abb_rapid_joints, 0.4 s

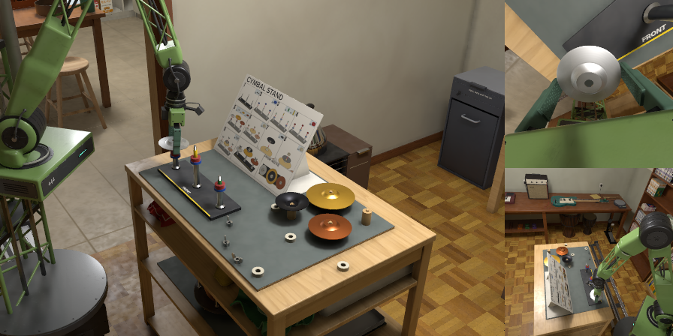R joints -20 26 139 -2 20 -7, 521 162 879, -8 -5 -100, 49 -87 0, 100. Torso joints 573. Base. Camera 1219 -1476 1805, -22 84 -50, 97 25 0
MoveAbsJ [-19.8,26.2,138.7,-2.5,20.5,-6.9], vmax, fine, tool0;
g_MoveTo 100.4;
Set_torso [573.0];
Set_base [0.0,0.0,0.0];

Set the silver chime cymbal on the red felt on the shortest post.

MoveAbsJ [-19.8,28.5,139.4,-2.9,17.5,-6.5], vmax, fine, tool0;
g_MoveTo 91.9;
